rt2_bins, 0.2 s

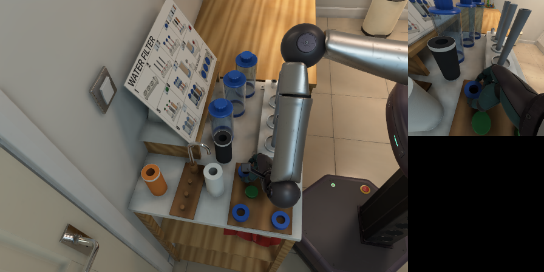R 510 108 26, 52 -9 -85, -17 -98 0, 27, tips 15 18 124, 15 76 125, 6 44 71, -10 40 63, -21 39 57. Base. Camera 484 546 868, 19 -54 -82, -98 -20 -9

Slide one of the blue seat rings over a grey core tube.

0 128 128 147 128 128 128 221 128 128 128 128 128 128 128 128 127 128 128 127 128 128 128 128 128 128
